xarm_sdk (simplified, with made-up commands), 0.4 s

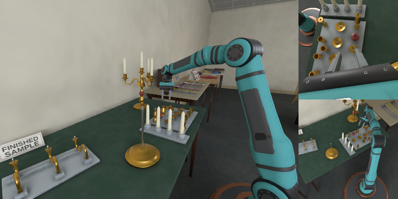R 747 -11 137, -38 38 -84, 71 70 -1, 42. Base. Camera 35 679 411, 77 -58 -28, -60 -80 1
arm.set_servo_cartesian([746.9, -10.7, 137.2, -179.6, -32.6, 134.3])
arm.set_gripper_position(327)
base.move(0.0, 0.0, 0.0)

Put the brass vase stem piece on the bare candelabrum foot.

arm.set_servo_cartesian([760.7, -5.8, 124.7, -179.9, -36.0, 130.1])
